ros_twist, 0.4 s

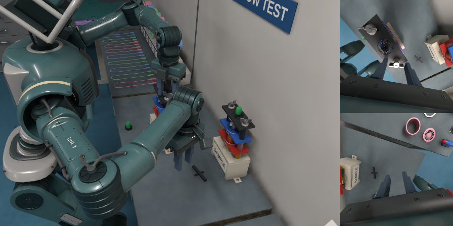R 369 -330 196, 0 0 -100, -87 -50 0, 32. L 398 -48 250, 0 0 -100, 68 -73 0, 46. Base. Camera 159 -887 790, 23 78 -58, 96 -27 3

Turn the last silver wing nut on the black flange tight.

right_twist: {linear: {x: 0.000, y: 0.000, z: 0.000}, angular: {x: 0.00, y: 0.00, z: 0.00}}
right_gripper: {position: 0.032}
left_twist: {linear: {x: 0.029, y: 0.023, z: 0.002}, angular: {x: 0.00, y: 0.00, z: 0.03}}
left_gripper: {position: 0.036}
cmd_vel: {linear: {x: 0.000, y: 0.000}, angular: {z: 0.000}}
